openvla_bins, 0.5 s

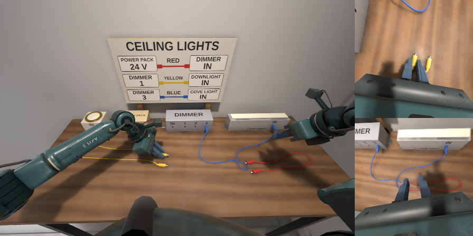R 346 57 471, -15 32 93, 95 -20 22, 26. L -67 143 571, 53 66 54, -9 67 -73, 11. Base. Head -12 42. Camera 512, 0 -74 -67

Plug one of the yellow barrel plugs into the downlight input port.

128 128 128 128 128 128 59 84 104 111 127 81 87 1 128 128 128 128 128
